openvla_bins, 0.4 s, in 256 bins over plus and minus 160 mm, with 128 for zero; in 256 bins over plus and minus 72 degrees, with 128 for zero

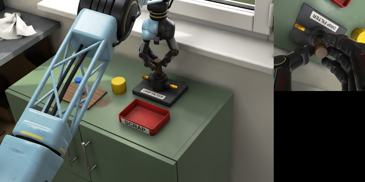R 78 -109 1590, 3 79 61, -99 -7 14, 24, tips 0 -21 175, 30 16 177, 0 26 179, -30 16 176. Camera 1815, -9 -79 -60

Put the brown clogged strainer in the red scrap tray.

110 136 78 128 128 128 15 128 128 128 128 128 128 128 128 128 128 128 128
